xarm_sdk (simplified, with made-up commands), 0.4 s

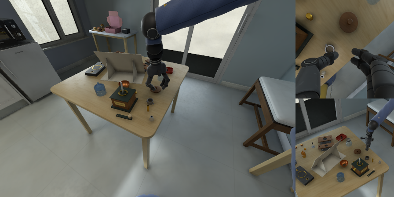R 717 -86 125, 13 -14 -98, 26 -95 17, 37, tips 0 -30 176, 15 29 178, -15 29 178. Base. Camera 139 -6 554, 74 -2 -68, -3 -100 0
arm.set_servo_cartesian([717.2, -85.9, 125.2, 170.4, -4.8, 16.3])
arm.set_gripper_position(207)
arm.move_thumb(0.0, -30.2, 176.3)
arm.move_index(15.2, 29.4, 177.7)
arm.move_middle(-15.2, 29.5, 177.9)
base.move(0.0, 0.0, 0.0)

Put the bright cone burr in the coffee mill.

arm.set_servo_cartesian([619.4, -56.1, 109.2, 171.3, -2.1, 19.0])
arm.move_thumb(0.0, -30.0, 176.3)
arm.move_index(15.2, 29.6, 177.7)
arm.move_middle(-15.2, 29.6, 177.9)
